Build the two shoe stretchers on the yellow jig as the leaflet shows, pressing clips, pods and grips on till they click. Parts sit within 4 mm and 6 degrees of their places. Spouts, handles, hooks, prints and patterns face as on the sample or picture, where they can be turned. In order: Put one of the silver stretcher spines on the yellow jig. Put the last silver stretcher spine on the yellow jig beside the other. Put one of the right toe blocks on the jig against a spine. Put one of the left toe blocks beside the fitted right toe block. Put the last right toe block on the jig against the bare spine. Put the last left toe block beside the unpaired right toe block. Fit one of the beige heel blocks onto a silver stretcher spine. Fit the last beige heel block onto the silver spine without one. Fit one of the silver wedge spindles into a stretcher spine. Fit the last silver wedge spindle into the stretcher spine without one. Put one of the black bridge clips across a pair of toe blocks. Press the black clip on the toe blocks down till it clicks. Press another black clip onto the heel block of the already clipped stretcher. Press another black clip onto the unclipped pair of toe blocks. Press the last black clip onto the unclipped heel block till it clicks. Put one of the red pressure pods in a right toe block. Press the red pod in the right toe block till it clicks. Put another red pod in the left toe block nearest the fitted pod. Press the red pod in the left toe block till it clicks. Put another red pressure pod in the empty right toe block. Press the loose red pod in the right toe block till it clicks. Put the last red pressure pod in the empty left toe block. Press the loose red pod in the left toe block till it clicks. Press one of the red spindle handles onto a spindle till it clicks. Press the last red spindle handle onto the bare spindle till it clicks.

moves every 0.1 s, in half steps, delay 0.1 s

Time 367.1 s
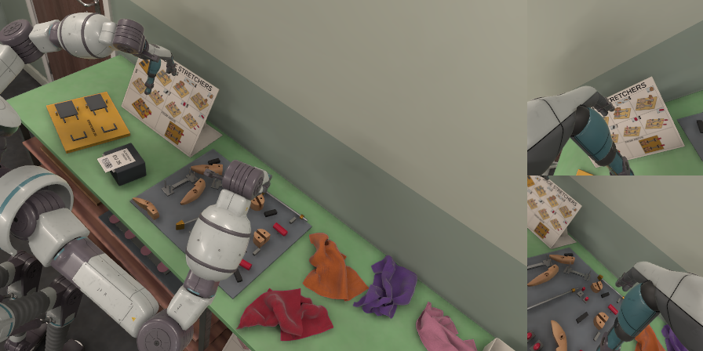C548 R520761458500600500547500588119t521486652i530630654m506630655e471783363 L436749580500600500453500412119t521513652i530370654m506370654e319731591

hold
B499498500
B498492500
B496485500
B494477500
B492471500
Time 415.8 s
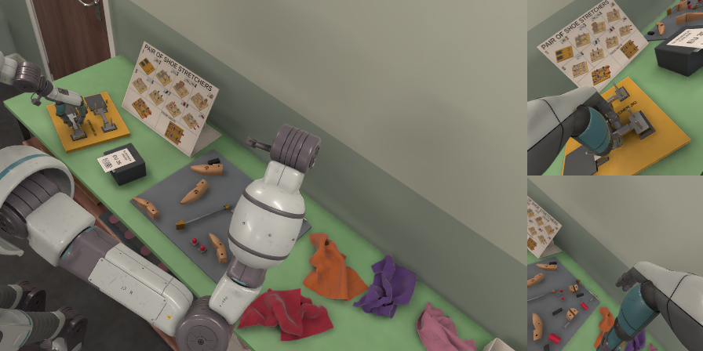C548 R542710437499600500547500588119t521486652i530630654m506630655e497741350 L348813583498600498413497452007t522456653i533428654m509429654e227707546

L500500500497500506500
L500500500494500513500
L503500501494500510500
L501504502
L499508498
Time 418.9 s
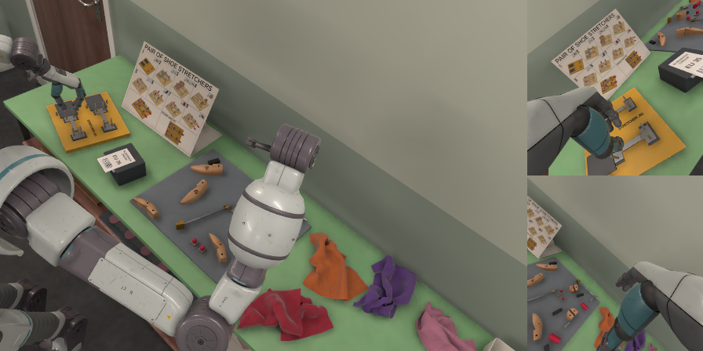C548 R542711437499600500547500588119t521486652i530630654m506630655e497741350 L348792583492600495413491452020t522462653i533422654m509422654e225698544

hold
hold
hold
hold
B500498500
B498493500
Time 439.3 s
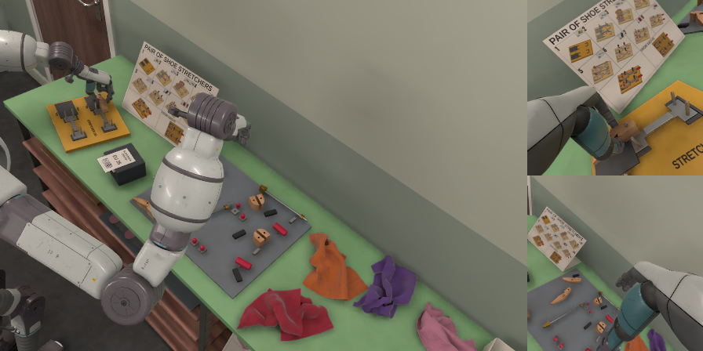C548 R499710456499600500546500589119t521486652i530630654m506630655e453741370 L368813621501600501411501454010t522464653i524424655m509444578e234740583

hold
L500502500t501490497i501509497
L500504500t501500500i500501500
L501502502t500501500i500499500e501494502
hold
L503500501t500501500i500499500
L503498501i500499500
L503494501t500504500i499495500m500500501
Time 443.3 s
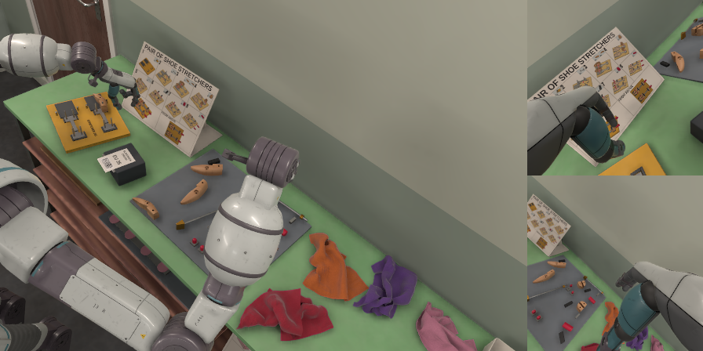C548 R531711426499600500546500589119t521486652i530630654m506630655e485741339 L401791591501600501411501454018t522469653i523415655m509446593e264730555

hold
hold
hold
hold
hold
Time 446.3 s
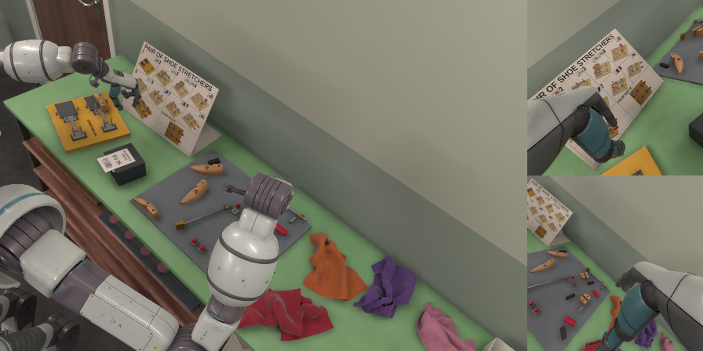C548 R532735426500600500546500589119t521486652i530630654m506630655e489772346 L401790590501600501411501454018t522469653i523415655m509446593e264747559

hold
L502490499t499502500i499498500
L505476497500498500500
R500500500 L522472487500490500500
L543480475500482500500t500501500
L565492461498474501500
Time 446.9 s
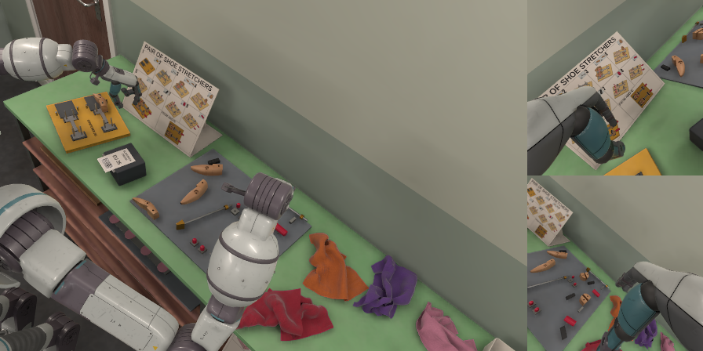C548 R532735426500600500546500589119t521486652i530630654m506630655e488772346 L403787589501600501413501452020t521470653i522414655m509446593e266746560

L581498452499468503500
L593506445501464502500
L600508441501462502500
L602512440500462500500
L602512440500462500500
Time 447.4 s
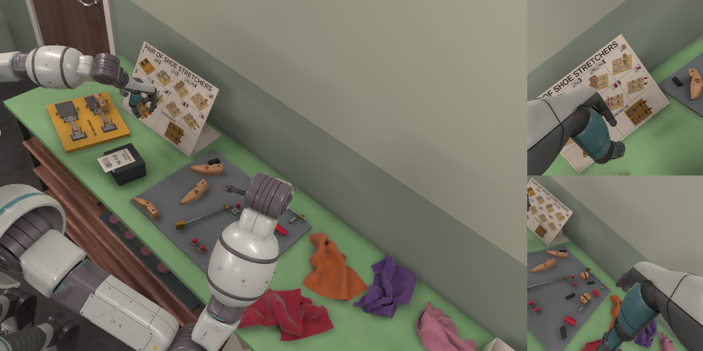C548 R532736426500600500546500589119t521486652i530630654m506630655e489772346 L423787577500600500429500429021t521471653i522413655m509446593e289745563

L601514438500460500500
L601514438501460502500
L601516438501460502500
L601516438501462502500
L599516439500462500500
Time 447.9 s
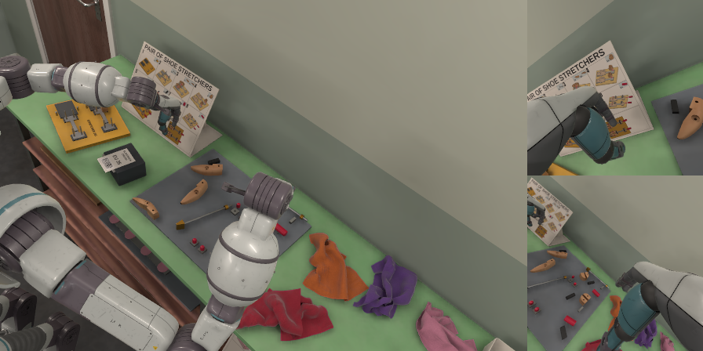C548 R532735426500600500546500589119t521486652i530630654m506630655e489771346 L448790562500600499458499409021t521471653i522413655m509446593e323746559

L600518441500462500500
L599522439500460500500e635488434
L598526437500462500500e634458428
L592528443500464500500e622458423
L581532452500466500500e608486420
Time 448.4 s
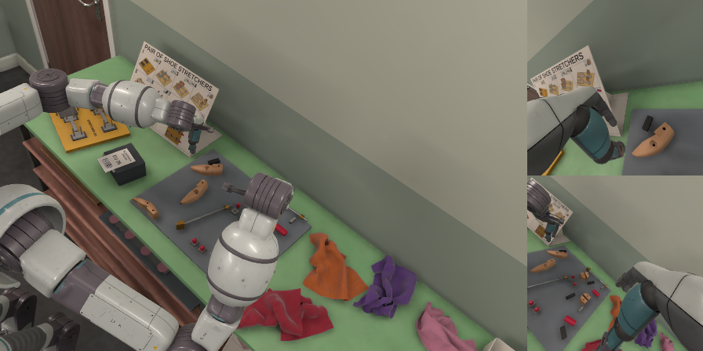C548 R532736426500600500546500589119t521486652i530630654m506630655e489772346 L473795546500600498491498400021t521471653i522413655m509446593e357743544

L557542464500470500500
L537550476502476499500
L515548491502486499500
L505536497
L498520501
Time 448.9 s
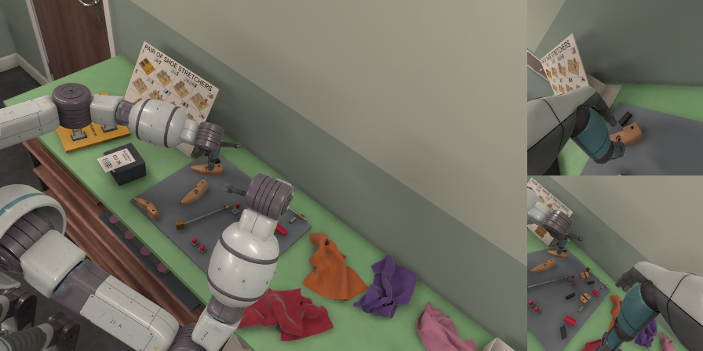C548 R532736425499600500546500589119t521486652i530630654m506630655e489772346 L487805538500600498514498401021t521471653i522413655m509446593e376745528

hold
hold
hold
L500510500
L501518502
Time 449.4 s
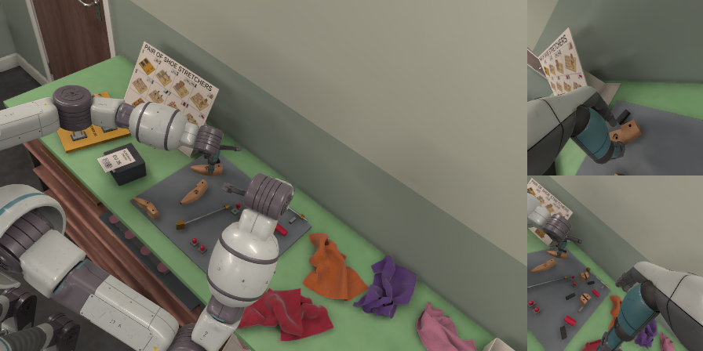C548 R532736425499600500546500589119t521486652i530630654m506630655e488772346 L487808538501600498514498401021t521471653i522413655m509446593e376746528

L501526502
L503528501
L502528499
L500524500
L500516500
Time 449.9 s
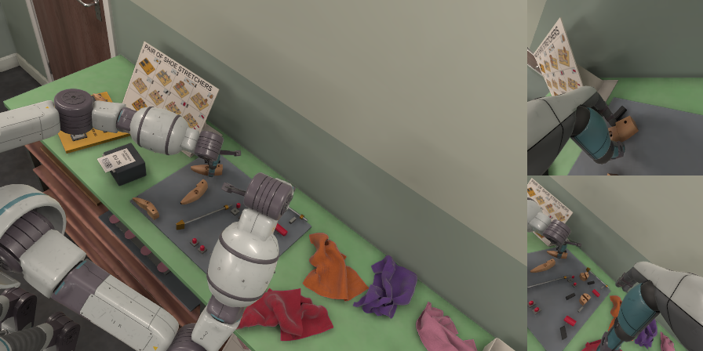C548 R532736425499600500546500589119t521486652i530630654m506630655e488772346 L487814538501600498514498401021t521471653i522413655m509446593e376749527

L500510500
L499504498
hold
hold
Lt500498500i500503500
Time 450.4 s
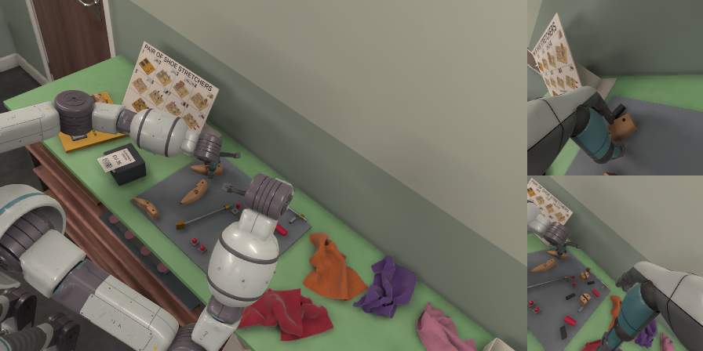C548 R532736425499600500546500589119t521486652i530630654m506630655e489772346 L487816538501600498514498401021t521471653i522413655m509446593e376750527

Lt500495500i501506500
Li501506500
Lt500496500i501506500
Lt500496500i501506500
Li500506500
Lt500496500i500503500
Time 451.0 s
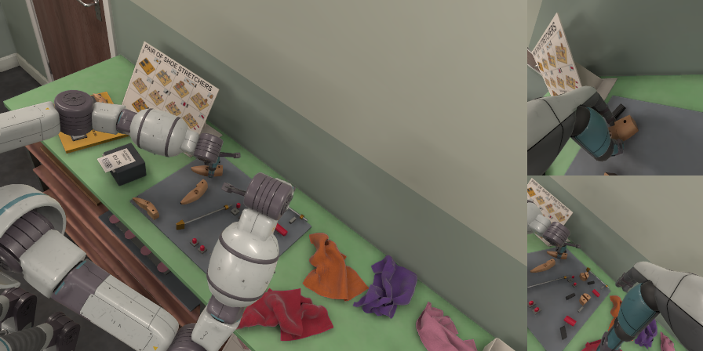C548 R532736425499600500546500589119t521486652i530630654m506630655e488772346 L487816538501600498514498401011t521465653i524421655m509446593e376750527

Lt501494499i501508498m500500499
Lt501486496i502515495m500500496
Lt502480493i504521492
Lm500500496
L500496500t502478494i504521493m500500496
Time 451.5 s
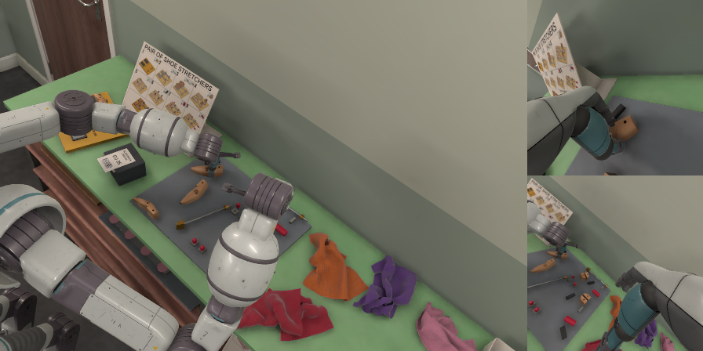C548 R532736425499600500546500589119t521486652i530630654m506630655e488772346 L487816538501600498514498401008t522464653i524424655m509446590e376750527

L500490500i503520493m500500496
L500480500m500500496
L500470500
L500462500m500500496
L500460500
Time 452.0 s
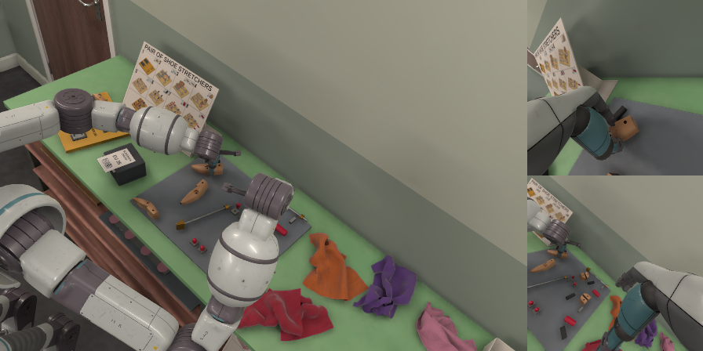C548 R532736426499600500546500589119t521486652i530630654m506630655e488772346 L487813538501600498514498401008t521463653i525424655m509446584e376748527

L501474502m500500496
L501490502
Lm500499498
L500500500
hold
L498492501
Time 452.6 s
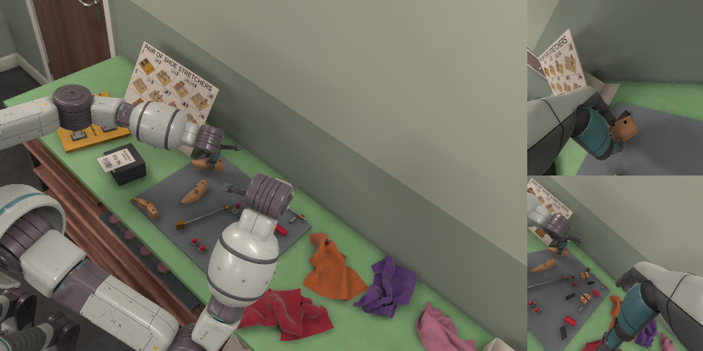C548 R532736426499600500546500589119t521486652i530630654m506630655e488772346 L487807538501600498514498401008t521463653i525424655m509445579e376745528

L497482502
L485476509501502502500
L466476520499508503500e463492536
L443480534498512501500
L427484546497516499500
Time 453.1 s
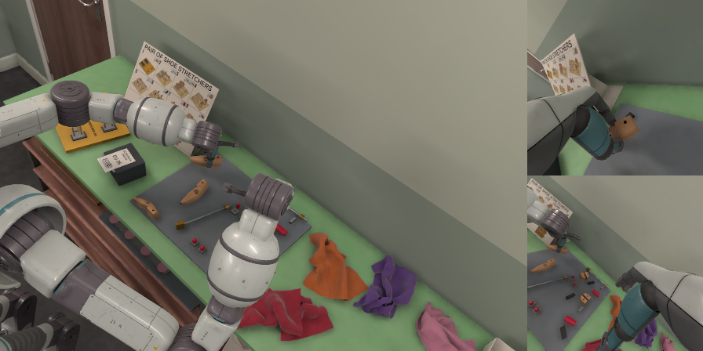C548 R532736425499600500546500589119t521486652i530630654m506630655e489772346 L484804540500600498512498401008t521463653i525424655m509445579e373743531

L415484553500520500500
L405488556498522501500
L404488557498522501500
L402490558498522501500e382494560
L401490561498522501500e378498553
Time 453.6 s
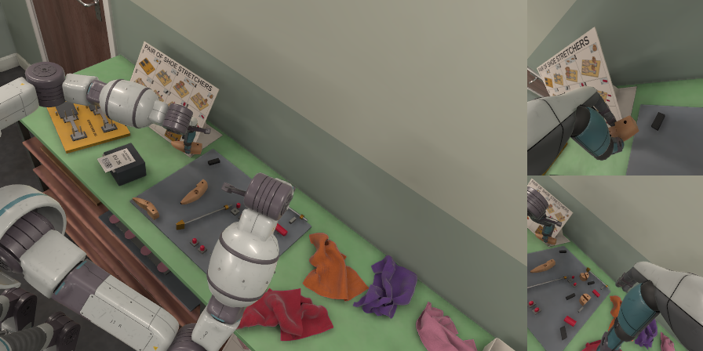C548 R532736425499600500546500589119t521486652i530630654m506630655e489772346 L462800553500600498495498400008t521463653i525424655m509445579e347740549

L401492561498522501500
L401492561498522501500
L402492558498522501500t503479493m500499499
L402492558498522501500
L402492558498522501500
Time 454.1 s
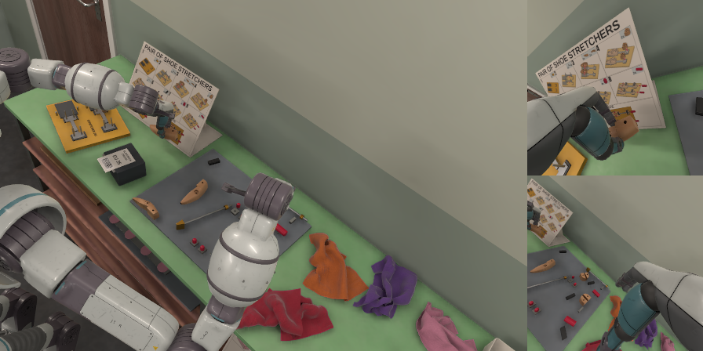C548 R532736426499600500546500589119t521486652i530630654m506630655e489772346 L437798568498600498475498403008t522463653i525424655m509445579e316739561

L400492559498522501500
L400494559498524501500
L400494559498524501500
L402494558498522501500
L402494558498522501500
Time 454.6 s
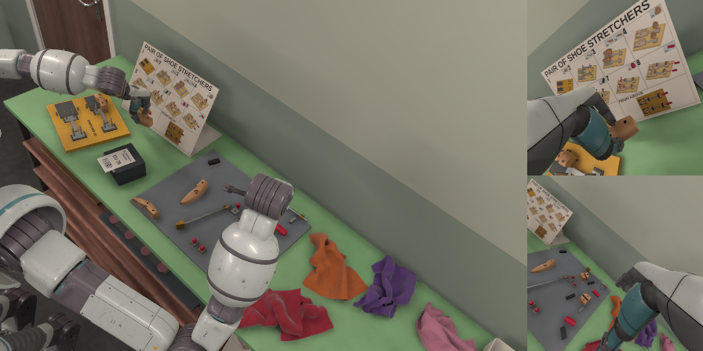C548 R532736426499600500546500589119t521486652i530630654m506630655e489772346 L412796583497600498456497410009t522463653i525424655m509444578e285737563

L402494558500522500500
L400496559500522500500
L400496559498522501500
L400496559498522501500e409494472
L402496558499522498500e415492471
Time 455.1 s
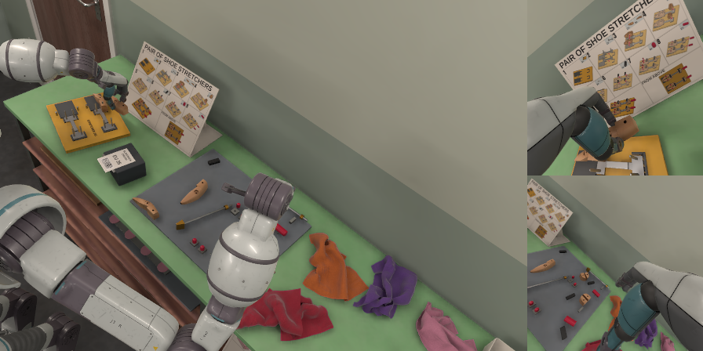C548 R532736425499600500546500589119t521486652i530630654m506630655e489772346 L387795598496600498439496421009t522463653i525424655m509444578e259738559

L405498556499522498500
L411502553498520501500
L422504549500518500500
L435512539500516500500
L454522528500510500500
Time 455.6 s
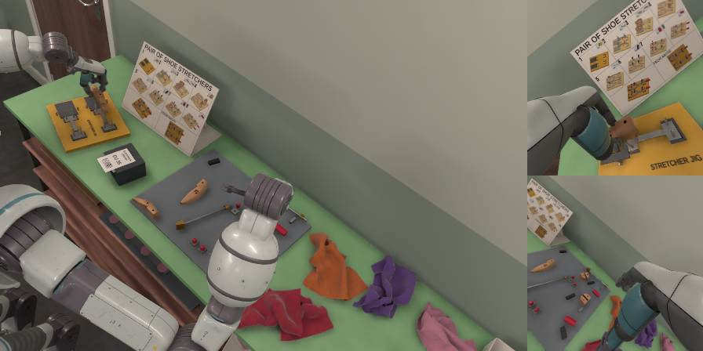C548 R532735425499600500546500589119t521486652i530630654m506630655e489772346 L364795612496600498426496433009t522463653i525424655m509444578e240737552

L478526513
L493524504t504479494
L500512500501500502500
hold
hold
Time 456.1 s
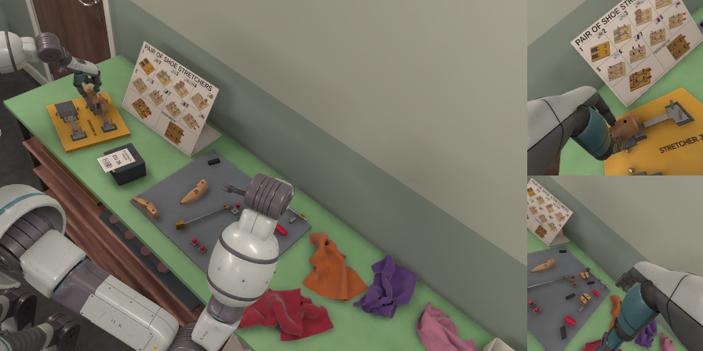C548 R532736426499600500546500589119t521486652i530630654m506630655e489772346 L358800615496600498423496437009t522463653i525424655m509444578e237740550

hold
L500502500497506499500
L500506500497512499500
L501508502
L500510500
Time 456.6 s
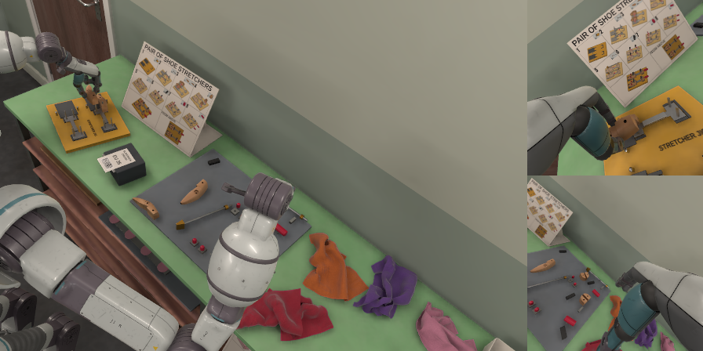C548 R532736425499600500546500589119t521486652i530630654m506630655e489772346 L358800615495600498420495440009t523463653i525424655m509444578e237740550

L500510500
L500512500
L500514500
L500518500
L500522500e500500500
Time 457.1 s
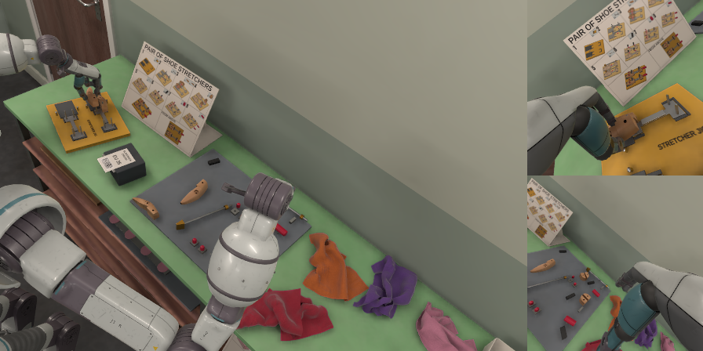C548 R532736425499600500546500589119t521486652i530630654m506630655e489772346 L358804615495600498419495441009t523463653i525424655m509444578e237741550

L500526500
L501524497
L501520497
L500510500
hold
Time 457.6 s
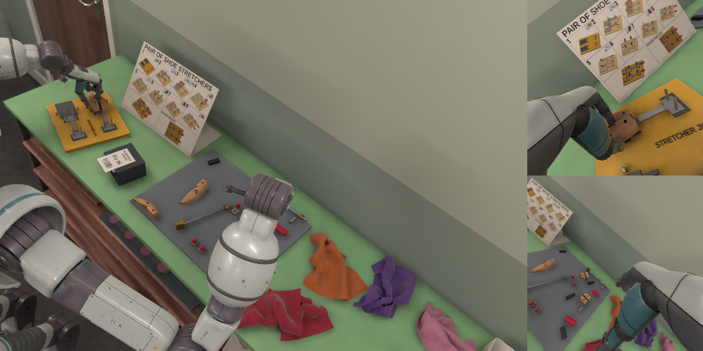C548 R532736426499600500546500589119t521486652i530630654m506630655e489772346 L358809615495600498419495441009t523463653i525424655m509444578e237742550

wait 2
L500502500t501489497i501510497
Lt499500500i500501500
L499500498t500501500i500499500
hold
L496496498t501500500i500499500
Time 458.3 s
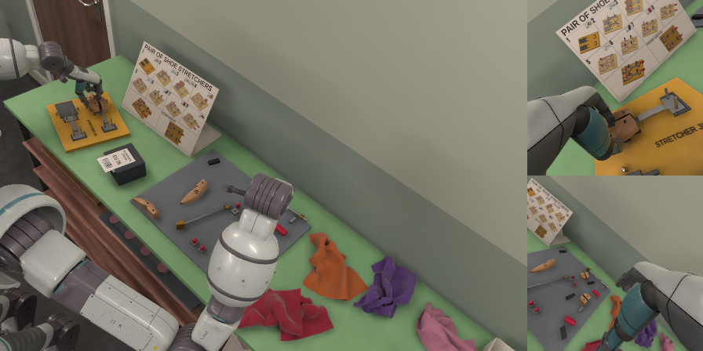C548 R532736426499600500546500589119t521486652i530630654m506630655e489772346 L358810615495600498419495441011t522465653i524423655m509444578e237743550

L497496499t500501500
L497492499t500505500i499495500m500500501
L500488500t499505500i499492499m500501506
L500470500t499503500m500500507
L502454499t499499500i499499500m500500507
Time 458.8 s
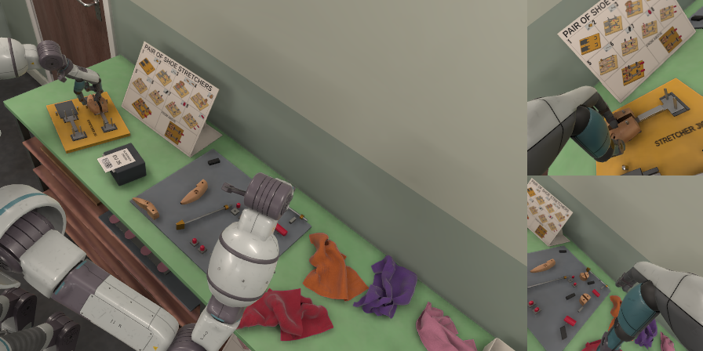C548 R532736426499600500546500589119t521486652i530630654m506630655e489772346 L358808615496600498419495441017t523469653i524418655m509444580e237742550

L505438492t499501500i499498500m500500507
L513438478t499504500i499496500m500500503
L530452452m500500503
L549468427m500500503e508482505
L562484408499500498500e517486509
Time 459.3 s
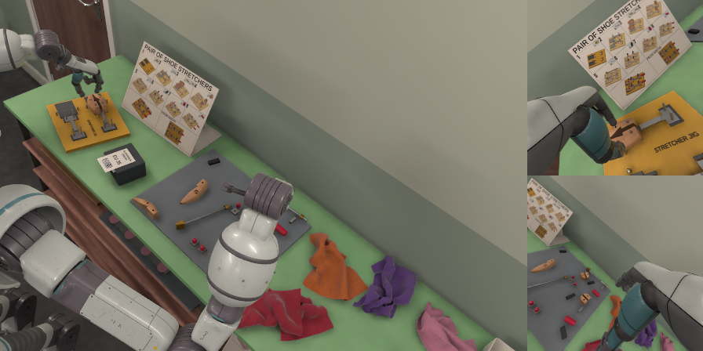C548 R532735425499600500546500589119t521486652i530630654m506630655e489772346 L360795610496600498419495441024t521472653i522412655m509445589e236738550

L565490401
L564498400m500501502
L564500400500500500500
L565500401
L565500401501500497500e546498519
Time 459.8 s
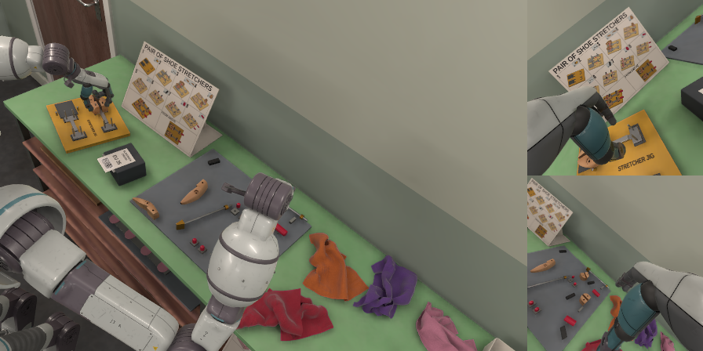C548 R532736425499600500546500589119t521486652i530630654m506630655e489772346 L376793586496600498420496441025t521473653i522410655m509446593e242737553

L565500401e549496520
L564500400e562498522
L565502399e567502523
L564504400500498500500
L565504401
